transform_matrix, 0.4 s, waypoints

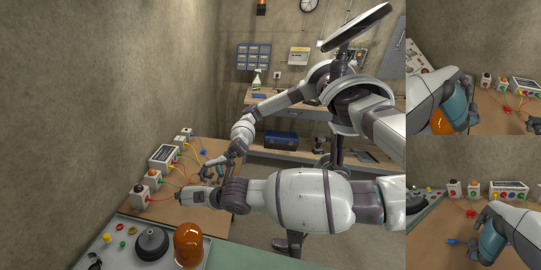R 579 271 47, 5 54 -84, 99 -11 -1, 12, tips 24 36 133, 26 81 135, 9 54 93. L 572 548 231, 23 -60 -77, -93 -36 0, 12, tips 24 -36 133, 26 -81 136, 9 -55 93. Base. Camera 388 1070 803, 24 -84 -49, -96 -27 -1
right matrix: 0.096 0.994 0.052 0.579 0.837 -0.109 0.537 0.271 0.539 -0.008 -0.842 0.047; gripper: 0.012; thumb: 0.024 0.036 0.133; index: 0.026 0.081 0.135; middle: 0.009 0.054 0.093
left matrix: 0.278 -0.931 0.234 0.572 -0.713 -0.364 -0.599 0.548 0.644 0.000 -0.765 0.231; gripper: 0.012; thumb: 0.024 -0.036 0.133; index: 0.026 -0.081 0.136; middle: 0.009 -0.055 0.093
base: 0.000 0.000 0.000

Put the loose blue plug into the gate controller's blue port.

right matrix: 0.067 0.997 0.038 0.575 0.846 -0.077 0.527 0.336 0.529 -0.003 -0.849 0.005; thumb: 0.025 0.036 0.133
left matrix: 0.266 -0.938 0.221 0.571 -0.715 -0.346 -0.608 0.550 0.647 0.004 -0.763 0.230
